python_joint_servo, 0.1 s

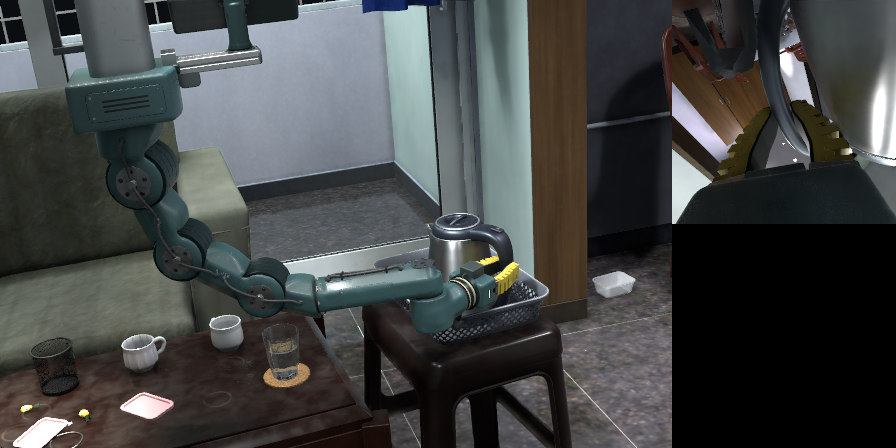R joints 16 19 27 50 85 -50 102, 657 -14 684, 84 55 0, -55 83 8, 18. Torso joints 26. Base. Camera 89 -1492 1396, 15 92 -35, 97 -20 -10
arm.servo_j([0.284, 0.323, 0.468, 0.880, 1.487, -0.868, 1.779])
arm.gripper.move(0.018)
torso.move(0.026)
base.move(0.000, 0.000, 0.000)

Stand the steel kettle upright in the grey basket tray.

arm.servo_j([0.285, 0.327, 0.468, 0.876, 1.493, -0.870, 1.794])
arm.gripper.move(0.007)
